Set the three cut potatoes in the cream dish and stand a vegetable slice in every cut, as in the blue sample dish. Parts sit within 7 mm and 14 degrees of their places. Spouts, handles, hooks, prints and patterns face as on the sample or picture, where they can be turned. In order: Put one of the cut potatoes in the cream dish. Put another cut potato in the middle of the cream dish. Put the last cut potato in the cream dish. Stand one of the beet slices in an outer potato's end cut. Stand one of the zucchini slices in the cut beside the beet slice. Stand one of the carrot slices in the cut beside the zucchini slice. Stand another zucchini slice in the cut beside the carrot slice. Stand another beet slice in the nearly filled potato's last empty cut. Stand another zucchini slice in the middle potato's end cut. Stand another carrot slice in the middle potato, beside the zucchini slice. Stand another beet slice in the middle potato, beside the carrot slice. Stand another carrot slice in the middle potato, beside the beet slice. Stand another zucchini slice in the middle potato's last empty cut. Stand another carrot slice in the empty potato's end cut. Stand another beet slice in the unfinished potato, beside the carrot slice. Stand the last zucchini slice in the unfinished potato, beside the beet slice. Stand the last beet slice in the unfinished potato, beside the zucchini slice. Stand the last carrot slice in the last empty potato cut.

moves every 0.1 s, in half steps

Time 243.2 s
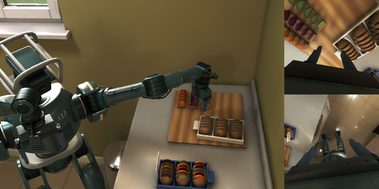C538 R413691425501600500414501450110e340653427 L559759552500600500536500407063e505687503

L492502538501554501500
L492502538499552501500
L493502537499550501500
L492502535500540500500
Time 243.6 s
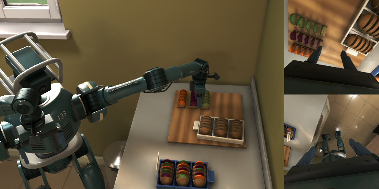C538 R413691425501600500414501450110e340653427 L557760561500600500492500400063e506684510

L493502531500526500500
L495502521500514500500
hold
L499500501
